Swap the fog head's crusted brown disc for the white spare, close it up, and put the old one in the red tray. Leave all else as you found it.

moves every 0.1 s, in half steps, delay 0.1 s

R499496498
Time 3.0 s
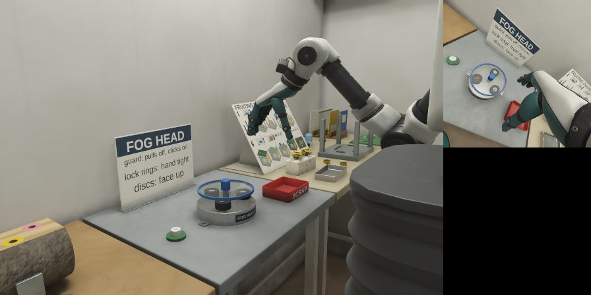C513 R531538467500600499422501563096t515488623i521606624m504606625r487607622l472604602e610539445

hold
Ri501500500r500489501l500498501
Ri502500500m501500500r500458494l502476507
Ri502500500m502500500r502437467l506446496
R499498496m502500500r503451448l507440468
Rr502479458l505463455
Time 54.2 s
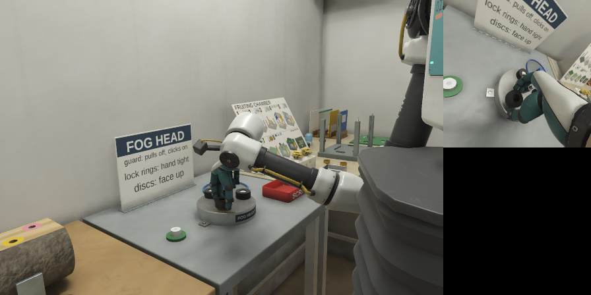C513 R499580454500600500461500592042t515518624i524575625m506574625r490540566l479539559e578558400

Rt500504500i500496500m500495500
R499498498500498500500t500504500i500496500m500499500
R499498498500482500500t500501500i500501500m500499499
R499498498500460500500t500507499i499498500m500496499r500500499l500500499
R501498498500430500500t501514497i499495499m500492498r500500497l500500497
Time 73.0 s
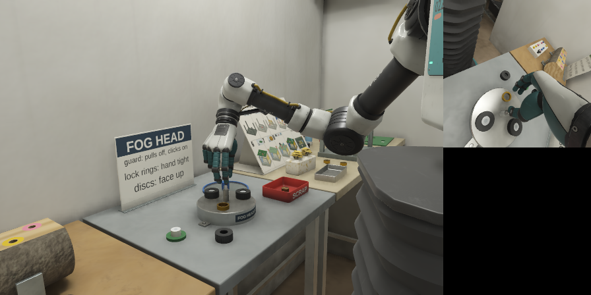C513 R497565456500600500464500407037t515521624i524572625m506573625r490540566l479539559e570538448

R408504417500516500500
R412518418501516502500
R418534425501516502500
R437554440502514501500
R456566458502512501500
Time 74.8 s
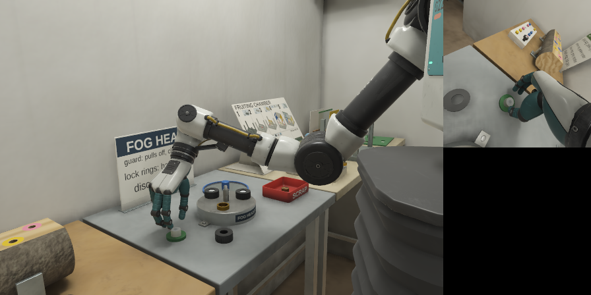C513 R471583433500600500446500416037t515521624i524572625m506573625r490540566l479539559e552544422

R502526501500500500500
R501514498
hold
hold
hold
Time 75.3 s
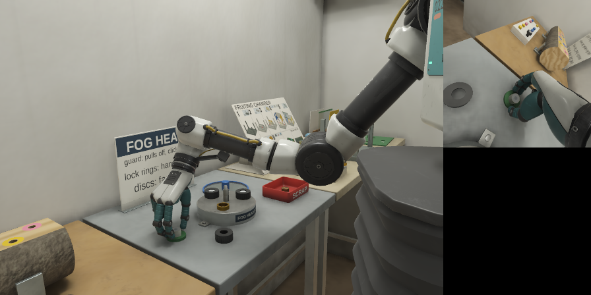C513 R471588433500600500446500416037t515521624i524572625m506573625r490540566l479539559e552544422

Rt500505500i500495500m500496500
hold
R501496498t500505500i500495500m500496500
Rt500504500i500495500m500496500
Rt500504500i500495500m500496500
Rt500504500i500495500m500496500
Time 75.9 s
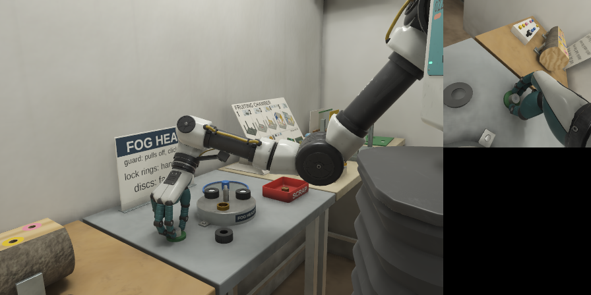C513 R471588433500600500446500416023t515528624i524565625m506567625r490540566l479539559e552544422

Rt500504500i500495500m500496500
Rt500499500i499500500m500496500
Rm500495500
Rt500504499i499496499m501500500
Rt501511498i500494499m500499499r500500498l500500499
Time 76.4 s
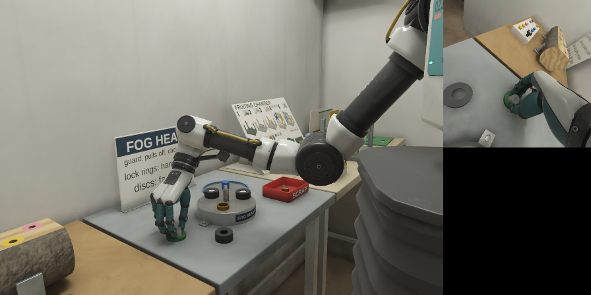C513 R471588433500600500446500416020t515528625i523563626m506562626r490540566l479539559e552544422

Rt501510498m500500499r500500497l500500497
R501488498t501509498m500498499r500500497
R501474498i499494498m500497498r500500497l501501497
R504450499t501509498r500500497
R507426502r500500497l501501498
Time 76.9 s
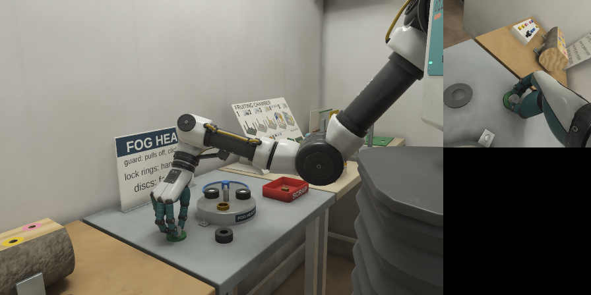C513 R471585433500600500446500416017t515530624i524562626m506563625r490540562l479540556e552544422

R520412511m500497499r500500497l500500498
R538410525t502510497l500500498
R558424540t502511497i498494498r500501497l500500498
R574448553t502512497i498493498m500496499l500501498
R584474558i498492498m500495499
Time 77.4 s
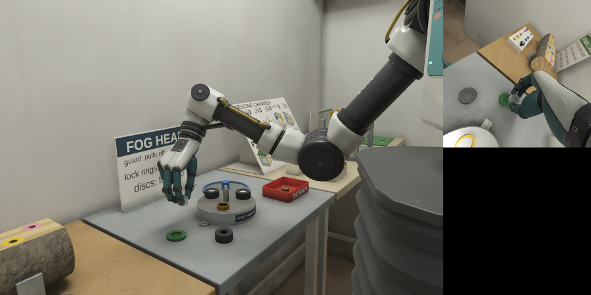C513 R479567440499600500446500416017t515531624i524562626m506563625r490541558l479540552e560543434

R589496561r499501499l500501499
R581514555t503512497
R566532545r500501499
R543540528
R522538513
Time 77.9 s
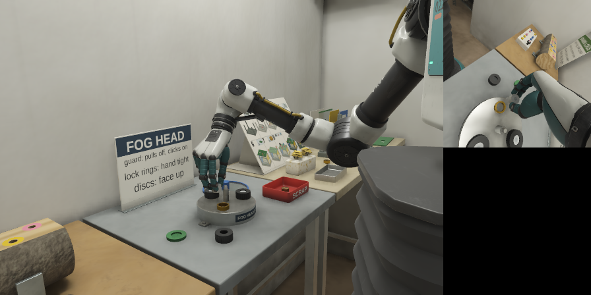C513 R498569453500600500446500416017t516530625i523562626m507562625r490542556l478541551e581541450

R507530502
R499522498
R499514498
hold
hold
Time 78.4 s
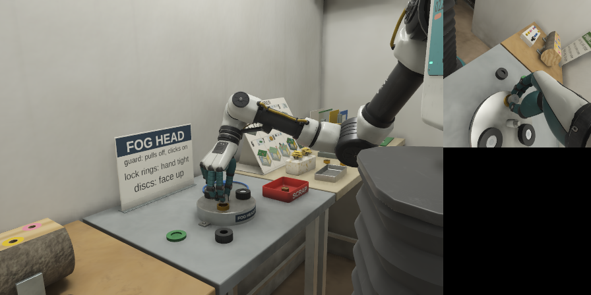C513 R499576454500600500446500416017t516530625i523562626m507562625r490542556l478541551e582542449

hold
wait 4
R499498496
hold
R499502496
R499506496
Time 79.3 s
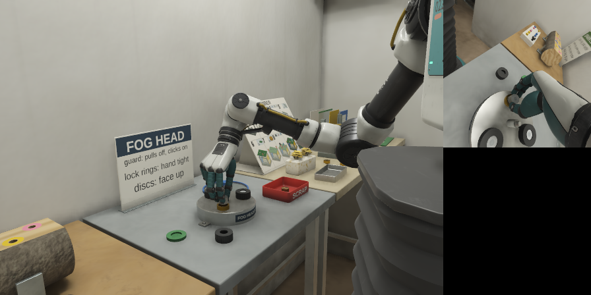C513 R499576454500600500446500416017t516530625i523562626m507562625r490542556l478541551e582542448

R499508496
R499508498t501512496i499492497r499501500
R501506498
R501506498
hold
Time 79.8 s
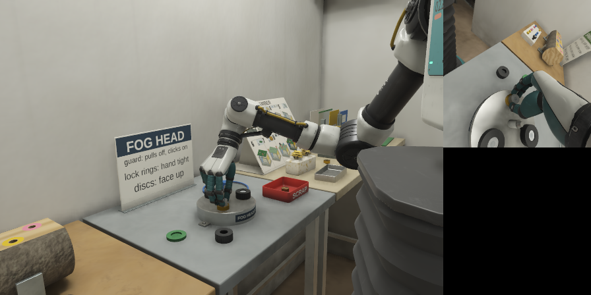C513 R499579454500600500446500416017t515530624i524562626m507562625r490543556l478541551e582543447

hold
hold
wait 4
Rt501506499i499496499m500498499
R499498498500498500500t500499500i500499500m500499500
Rt500498500i500502500m500502500
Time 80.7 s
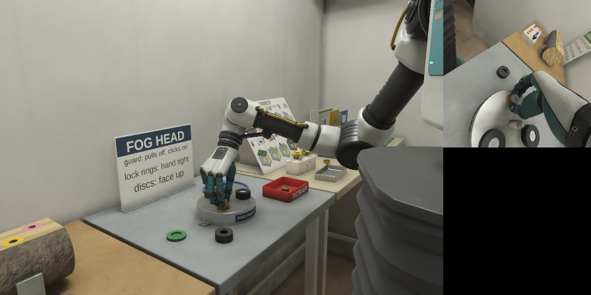C513 R499579454500600500447500415018t515529624i524562626m507562625r490543556l478541551e582543447

R499496498t500496500i500504500m500505500
R501482498t500491500i500513500m500512501r500499502l500499501
R500462494500502500500t500484500i500519500m500521500r500499504l501497503
R501438481t500488500i500514500m500514500l501498505
R502426462r500499506l500499503
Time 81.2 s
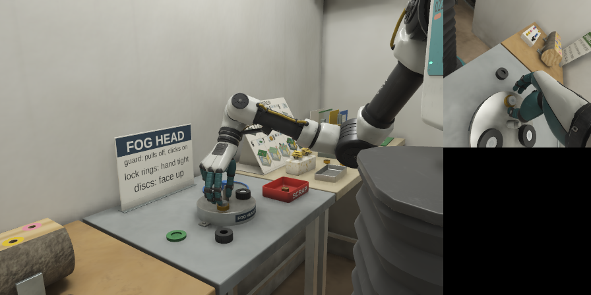C513 R499573453500600500446500416052t515514625i524580626m507581625r490541560l479539554e582541449

R502438431l500500502
R503466408r500499504l500500502
R500508401r500500502
R501540411r500500502l501500502
R502564437l501500502
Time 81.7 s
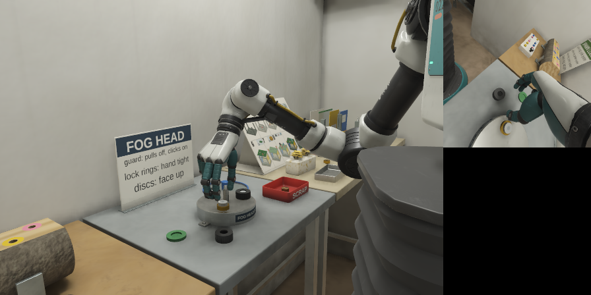C513 R499569434500600500446500416055t515512624i524581626m507582625r490540565l478539558e581549437

R501570465
R500560485l500500501
R500540494
R501518498
hold
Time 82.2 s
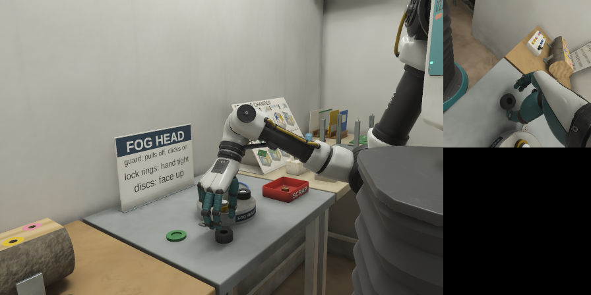C513 R500582429500600500446500416055t515512624i524581626m507582625r490540566l478539559e582554427

hold
hold
hold
R499498498
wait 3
R499510498
R499522498
R501530498
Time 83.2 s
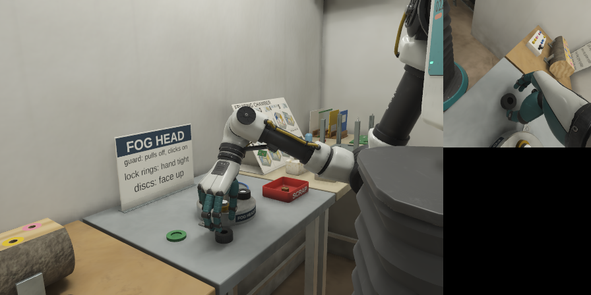C513 R499583429500600500446500416055t515512624i524581626m507582625r490540566l478539559e582554427

R501528498
R501524498
R499516498
R499508498
hold
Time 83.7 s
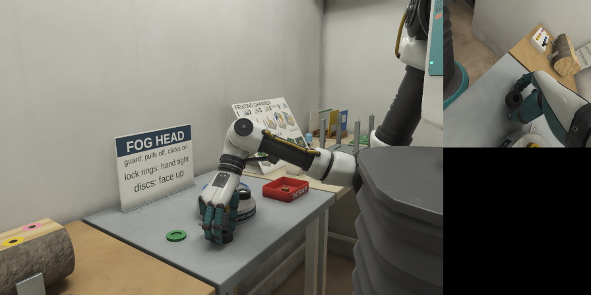C513 R500590429500600500446500416055t515512624i524581626m507582625r490540566l478539559e583555425

hold
hold
Rt500505500i500495500m500495500
hold
Rt500505500i500495500m500495501
Rt500504500i500494500m500495501
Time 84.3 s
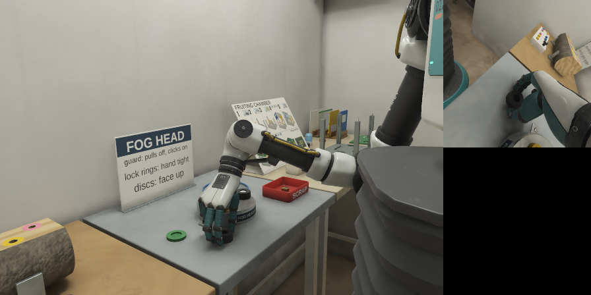C513 R500590429500600500446500416045t515517625i524576626m507577625r490540566l478539559e583555425

Rt500504500i500494500m500495500
Rt500504500i500494500m500494500
Rt500504500m500494500
Rt500501500m500499500
Rt501508499i499496499m500497499r500500499
Rt501515497i499493498m499495497r500500497l501501498
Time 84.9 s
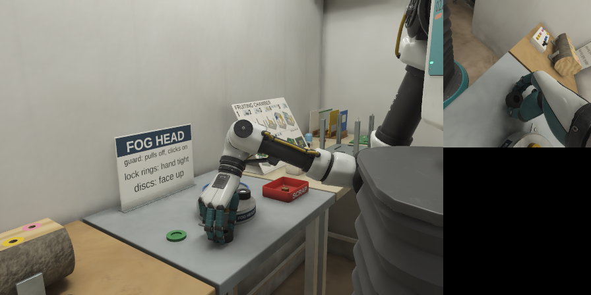C513 R500590429500600500446500416038t515518625i524570626m507571626r490540566l478539559e583555425

Rt501519496i499491498m499492497
Ri499491498r500500497l501501497
R499488498t502519496i499489498m500491498r500500497
R499472498r500500497l500500498
R501446502502498499500r500500497l500500498
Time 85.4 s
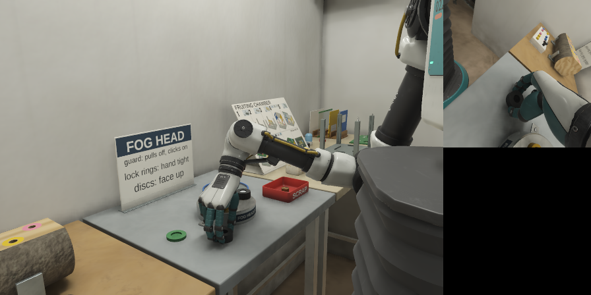C513 R500589429500600500446500416035t515520624i524570626m506570625r490541562l479540556e583554425

R501422504502494499500
R500404516500492500500r500501497l500501498
R499400533500490500500
R499416560499490498500
R500448585499490498500r500501498l500501498
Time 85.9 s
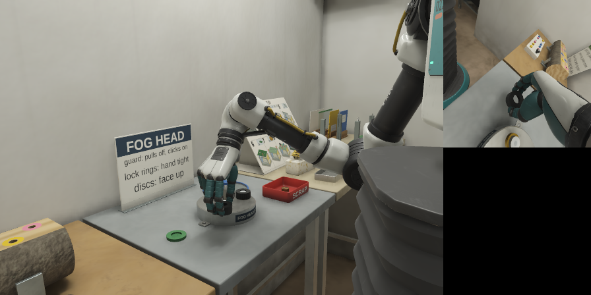C513 R499569434500600501451500413035t515520625i524569626m506570626r490541558l478541553e579548439

R499486598500492500500
R498518587500492500500
R499536560500494500500
R499540529500496500500
R500532508
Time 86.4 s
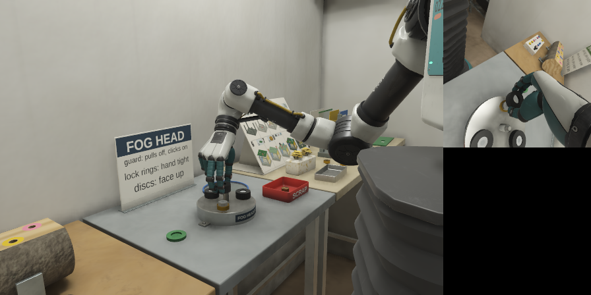C513 R499570454500600500457500410035t515520625i524569626m506570626r490542556l478542551e578540449

R499524498
R501514498
hold
hold
hold
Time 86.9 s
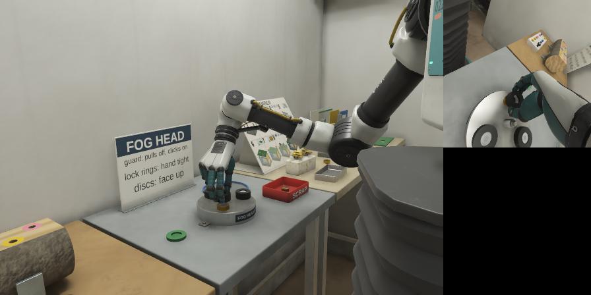C513 R499575454500600500457500410035t515520625i524569626m506570626r490542556l478542551e578541448

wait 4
R500498494
R500500494
R500506494
R501510496
R501512496
